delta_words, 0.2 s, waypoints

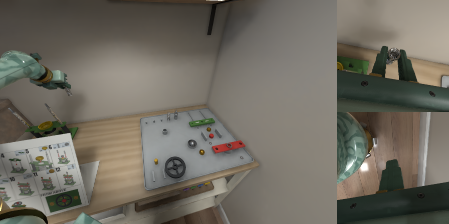R 305 950 -96, 11 98 17, 91 -17 37, 0. L -538 260 551, -17 71 68, 97 0 24, 20. Base. Head 20 38. Camera 1416, 0 61 79, 100 0 0

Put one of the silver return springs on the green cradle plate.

R right 0 L left 52 up 8 near 24 tipaway 0 close 2 B500500500
